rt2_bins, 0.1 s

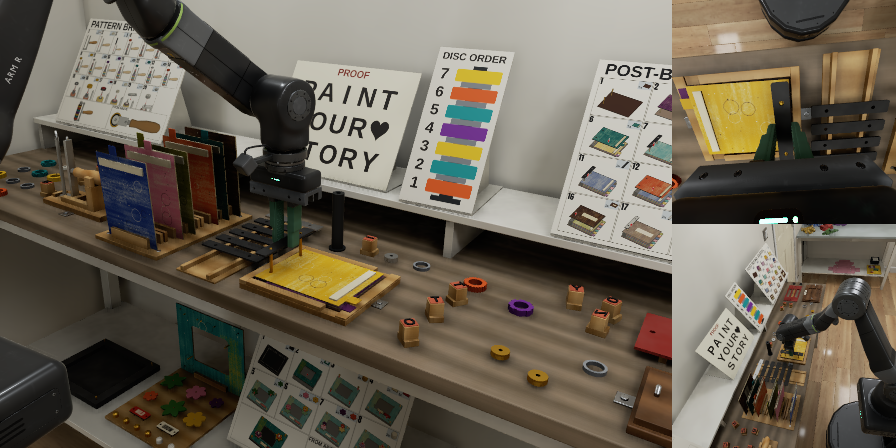R 538 -213 69, 0 0 -100, 9 100 0, 21. Base. Camera -243 -716 462, 82 43 -37, 47 -88 2

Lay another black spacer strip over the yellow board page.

0 128 128 124 128 128 128 255 128 128 128
